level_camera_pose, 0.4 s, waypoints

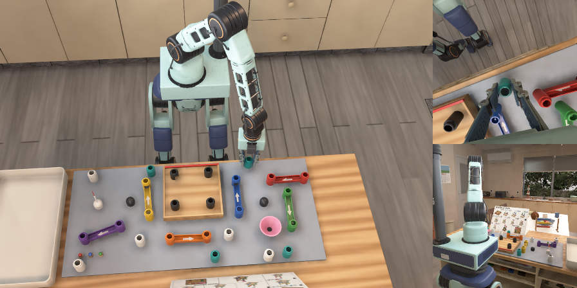R 146 1487 903, 0 100 -1, 100 0 -4, 31. Base. Camera 1541, 1 83 55, 100 -1 0
R537872476500600499600500496031 B500500500

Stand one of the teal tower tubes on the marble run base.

R519857470501600499598500520000
